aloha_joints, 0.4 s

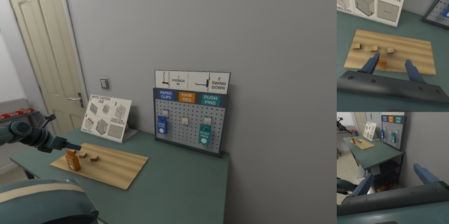R joints -4 47 32 119 -66 78 -60, 388 -293 250, 44 85 -28, 89 -38 26, 110. L joints 84 128 -94 87 121 -43 -39, 228 735 163, 68 18 -71, 27 -96 1, 71. Torso joints 402. Base. Head 39 21. Camera 101 59 530, 72 59 -36, 64 -77 0
[1.462, 2.230, -1.641, 1.519, 2.118, -0.749, -0.683, 0.65, -0.071, 0.818, 0.565, 2.074, -1.147, 1.369, -1.046, 1.00, 0.402, 0.000, 0.000, 0.000, 0.688, 0.364]

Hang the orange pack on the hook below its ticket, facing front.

[1.548, 2.263, -1.687, 1.397, 2.170, -0.838, -0.838, 0.65, -0.071, 0.818, 0.565, 2.074, -1.148, 1.369, -1.046, 1.00, 0.402, 0.000, 0.000, 0.000, 0.688, 0.364]
